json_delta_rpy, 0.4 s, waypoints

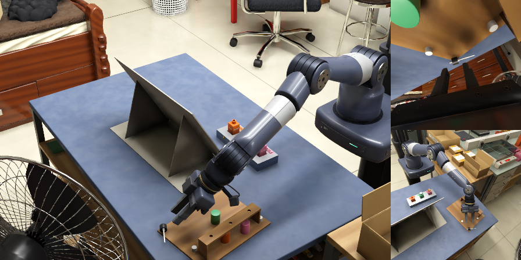R 840 38 61, 56 -33 -76, 51 86 0, 31. Base. Camera 1508 997 1150, -50 -65 -57, -79 61 -1

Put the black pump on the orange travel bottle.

{"arm": {"position": {"x": 22.6, "y": -16.2, "z": -33.0}, "rotation": {"roll": -0.3, "pitch": -0.3, "yaw": -0.9}}, "base": {"forward": 0.0, "left": -0.1, "turn_left": 0.0}}
